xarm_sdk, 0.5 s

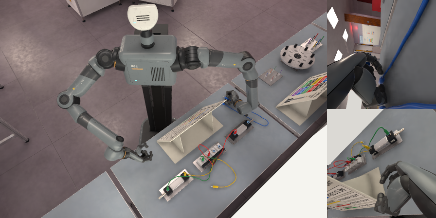R 425 2 146, -73 63 -27, 60 40 -69, 12, tips 17 27 108, 26 66 109, 6 44 75, -13 40 66. L -47 502 5, -39 -62 -69, 92 -32 -23, 13, tips 15 -26 107, 26 -67 109, 6 -44 75, -13 -40 66. Base. Camera 893 156 1314, -53 -7 -84, -6 100 -4
right.set_servo_cartesian([424.6, 1.7, 145.9, -111.4, -42.3, 63.9])
right.set_gripper_position(105)
right.move_thumb(16.9, 26.9, 107.6)
right.move_index(25.7, 66.4, 109.4)
right.move_middle(5.6, 44.1, 74.9)
right.move_ring(-13.1, 40.3, 66.2)
left.set_servo_cartesian([-46.7, 501.9, 5.4, -161.6, 43.6, 83.6])
left.set_gripper_position(112)
left.move_thumb(15.2, -26.2, 106.7)
left.move_index(25.8, -67.0, 109.4)
left.move_middle(5.6, -43.6, 74.5)
left.move_ring(-13.1, -40.3, 66.4)
base.move(0.0, 0.0, 0.0)

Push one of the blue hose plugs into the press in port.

right.set_servo_cartesian([424.2, 2.8, 146.2, -111.4, -42.3, 64.0])
right.set_gripper_position(106)
right.move_thumb(16.8, 26.9, 107.6)
right.move_index(25.4, 66.4, 109.4)
right.move_middle(5.6, 44.1, 75.0)
right.move_ring(-13.3, 40.6, 66.0)
left.set_servo_cartesian([-47.2, 501.7, 3.3, -161.6, 43.6, 83.7])
left.set_gripper_position(48)
left.move_thumb(17.1, -30.1, 107.6)
left.move_index(24.6, -59.5, 108.9)
left.move_middle(5.6, -43.9, 74.3)
left.move_ring(-13.3, -40.2, 65.6)
